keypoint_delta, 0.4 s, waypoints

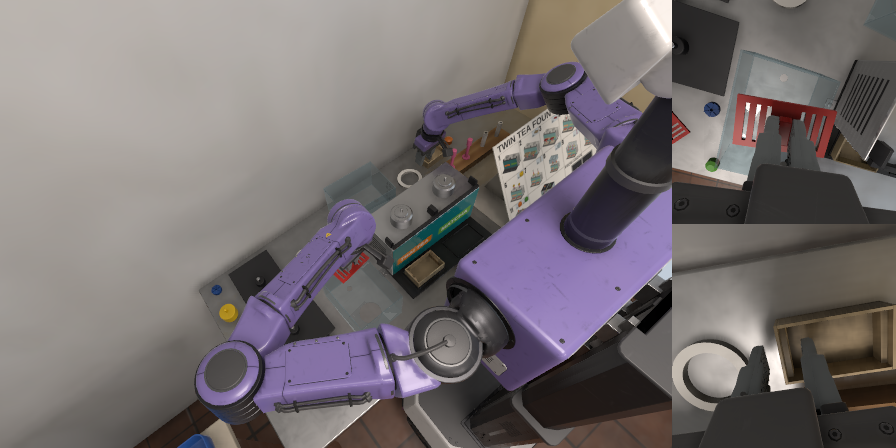R 183 971 881, -10 99 12, 79 1 61, 32. L -68 791 405, -11 99 12, 72 0 70, 11. Base. Camera 1004, -11 83 54, 99 13 0

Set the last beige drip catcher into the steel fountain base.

R499509500500501502500501502 L500500500497500496504500503
